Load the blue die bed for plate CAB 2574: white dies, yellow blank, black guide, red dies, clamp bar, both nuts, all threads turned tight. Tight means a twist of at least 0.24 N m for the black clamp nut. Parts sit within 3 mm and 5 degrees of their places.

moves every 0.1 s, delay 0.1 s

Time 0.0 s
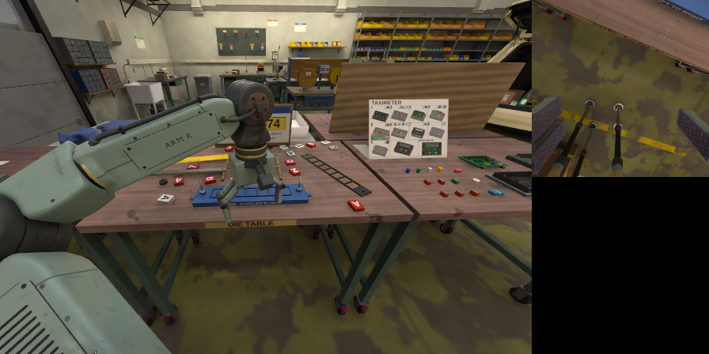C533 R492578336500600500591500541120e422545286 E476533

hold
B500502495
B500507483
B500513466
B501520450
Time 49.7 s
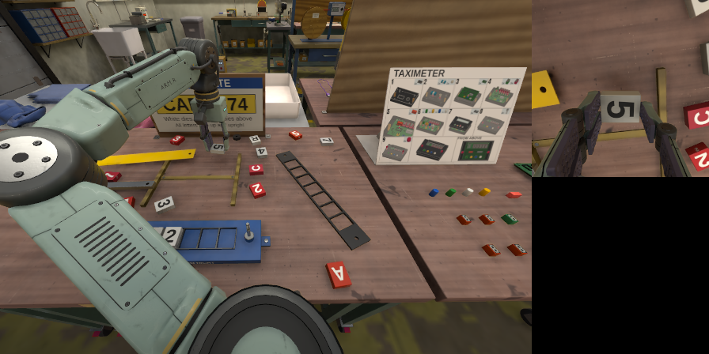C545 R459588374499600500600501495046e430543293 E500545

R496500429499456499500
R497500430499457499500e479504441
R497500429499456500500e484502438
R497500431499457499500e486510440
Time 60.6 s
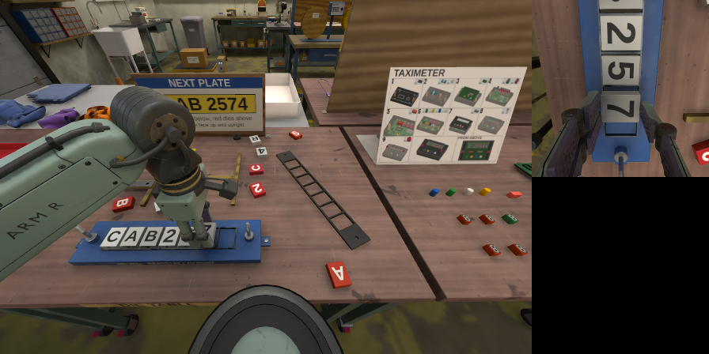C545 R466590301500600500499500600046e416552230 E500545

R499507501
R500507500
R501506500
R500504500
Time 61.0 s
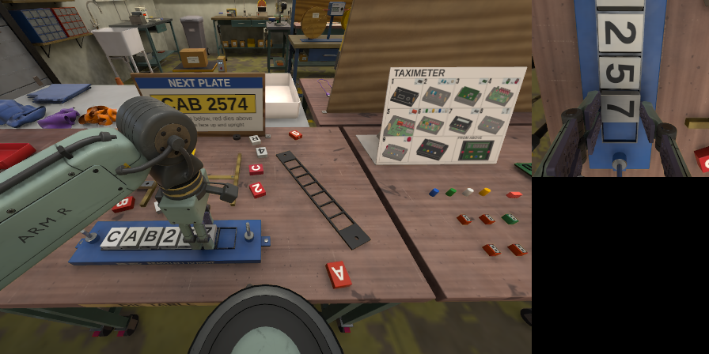C545 R466593302500600500498500600046e415553230 E500545

R499503500
hold
R500500500
hold
hold
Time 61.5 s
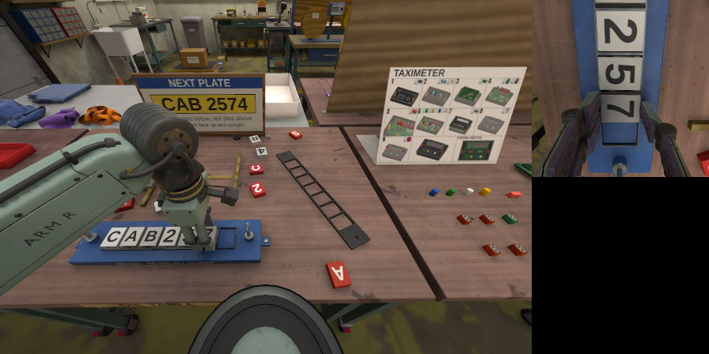C545 R466594302500600500498500600046e415554230 E500545

R500501500500500500510
hold
hold
hold
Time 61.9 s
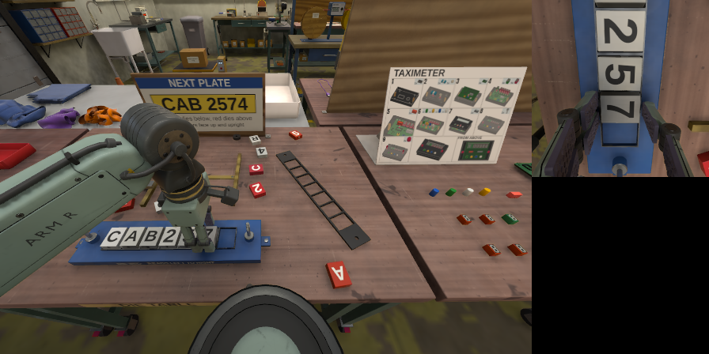C545 R466595302500600500498500600055e415554230 E500545

R500496500500500500508
R500490500
R501487502
R502489506
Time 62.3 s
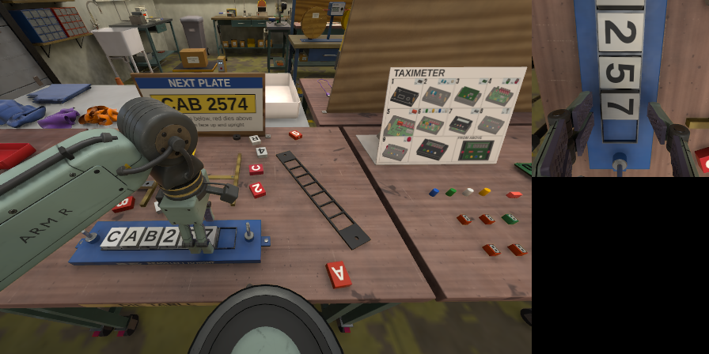C545 R466592302500600500498500600064e415553230 E500545

R505493516500499500500
R510497529
R515499544500498500500
R519500556500497500500
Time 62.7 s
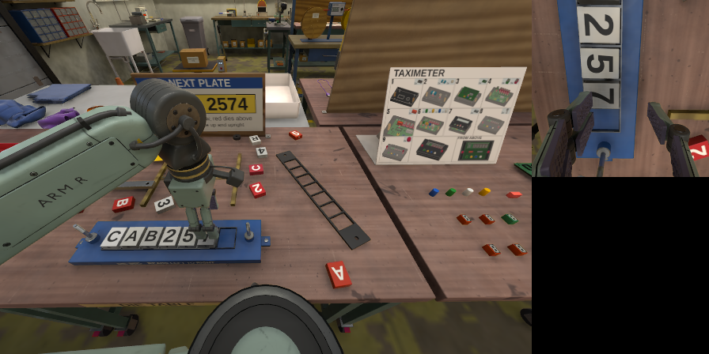C545 R469590310500600500497500600064e416548237 E500545

R521500563501497500500e506492571
R522500564501496500500e510497571
R523500565501495500500
R523500566501495500500
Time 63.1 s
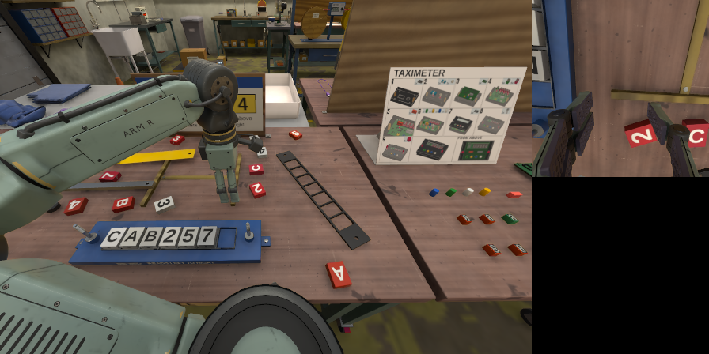C545 R478589335500600499492501600064e418543265 E500545

R523500566502495500500
R522500567502495500500e527509562
R522500565501496500500e529514559
R522501565501497500500e534511555
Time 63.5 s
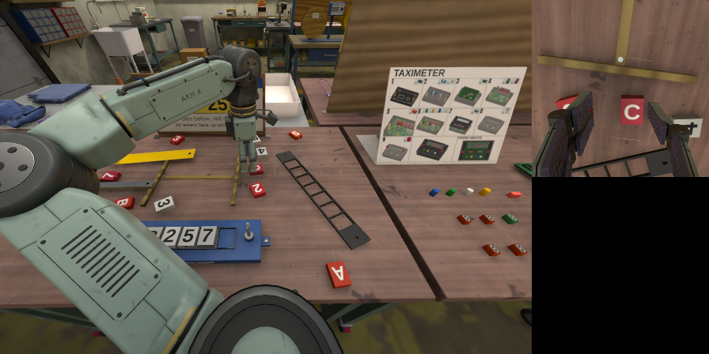C545 R487589362500600499485501599064e429542290 E500545

R520501559501497500500e535504544
R517501548502498500500
R511503534
R506507521
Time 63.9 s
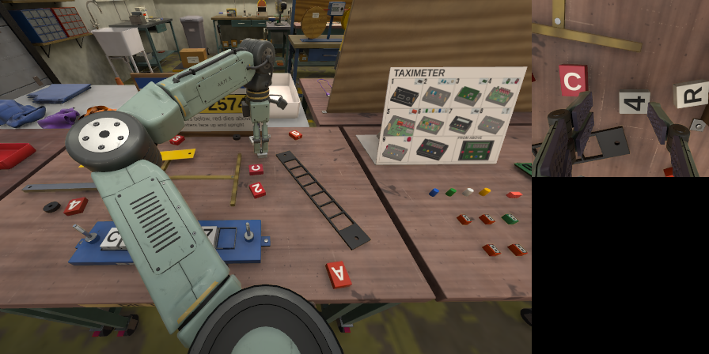C545 R494589384500600499482501598064e442545310 E500545

R502508510501499500500
hold
hold
hold
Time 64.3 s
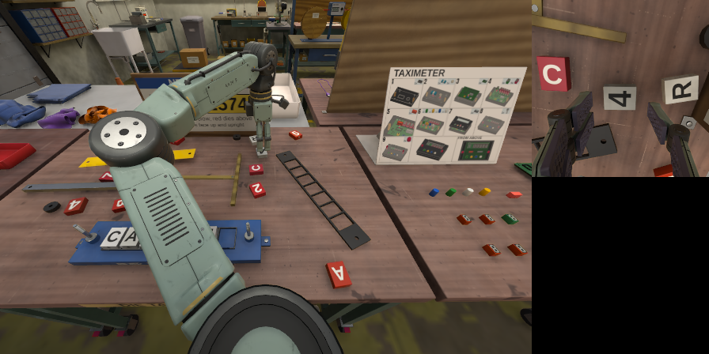C545 R495592388500600500481500598064e446547314 E500545

hold
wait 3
R500506499
R500512499
R500515499
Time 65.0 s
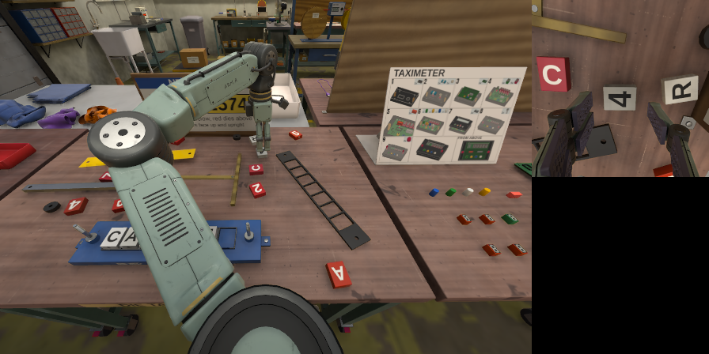C545 R495592387500600500481500598064e445548314 E500545

R500515500500501500500
R500512500
R500509500500500500471
R500505500
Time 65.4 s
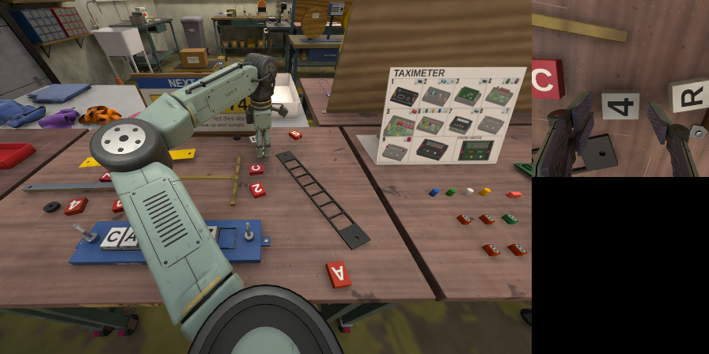C545 R495598387500600500482500598064e444551314 E500545

R500503500
hold
hold
hold
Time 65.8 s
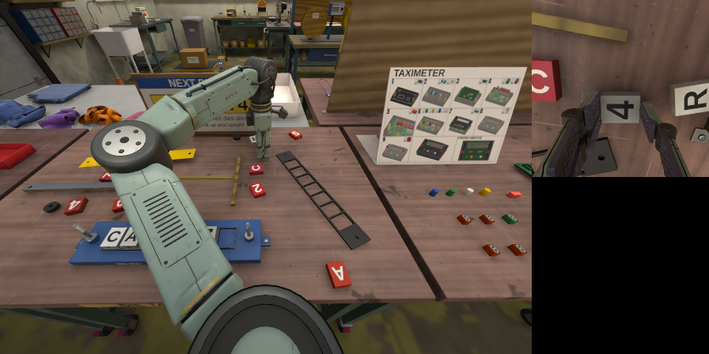C545 R495600387500600500481500598046e444551314 E500545

R500495500
R500488500500501500500e503491498
R500475498500504500500
R500468496500509500500
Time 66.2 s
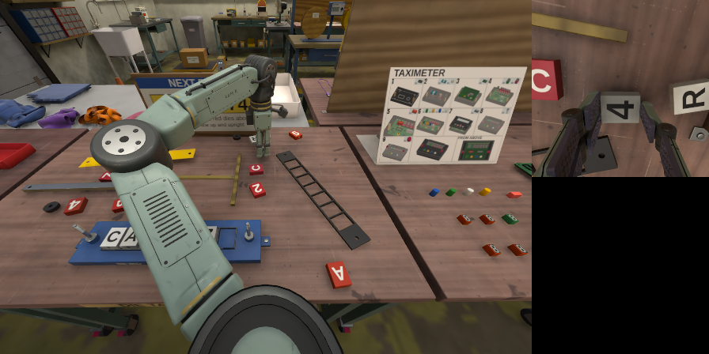C545 R495598387500600500482500598046e444550314 E500545

R498474490500520500500
R496486484500532500500
R494495474500540500500e481504485
R492498465500545500500e476505480
